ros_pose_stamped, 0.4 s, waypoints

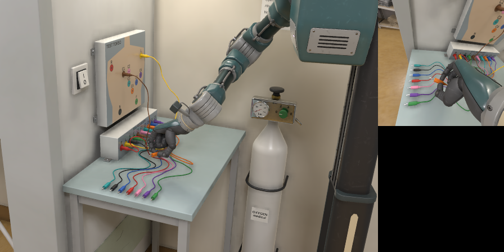R 455 -103 95, 26 30 -92, 79 -61 3, 0, tips 18 35 106, 19 55 108, 7 45 62, -10 43 56, -22 42 51. Base. Camera 222 1074 656, 11 -93 -36, -99 -13 4
pose: {position: {x: 0.4546, y: -0.1032, z: 0.0946}, orientation: {x: -0.877, y: -0.436, z: -0.185, w: 0.076}}
gripper: {position: 0.0005}
thumb: {thumb_x: 0.0181, thumb_y: 0.0346, thumb_z: 0.1058}
index: {index_x: 0.0188, index_y: 0.0553, index_z: 0.1077}
middle: {middle_x: 0.0066, middle_y: 0.0449, middle_z: 0.0624}
ring: {ring_x: -0.0097, ring_y: 0.0433, ring_z: 0.0556}
little: {little_x: -0.0221, little_y: 0.0421, little_z: 0.0506}
base: {forward: 0.0000, left: 0.0000, turn_left: 0.000}

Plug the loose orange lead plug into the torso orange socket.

pose: {position: {x: 0.4642, y: -0.1796, z: 0.1114}, orientation: {x: -0.928, y: -0.301, z: -0.210, w: 0.055}}
gripper: {position: 0.0000}
thumb: {thumb_x: 0.0190, thumb_y: 0.0407, thumb_z: 0.1028}
index: {index_x: 0.0200, index_y: 0.0484, index_z: 0.1038}
middle: {middle_x: 0.0066, middle_y: 0.0446, middle_z: 0.0625}
ring: {ring_x: -0.0098, ring_y: 0.0435, ring_z: 0.0555}
little: {little_x: -0.0218, little_y: 0.0421, little_z: 0.0506}
base: {forward: 0.0001, left: 0.0000, turn_left: 0.000}
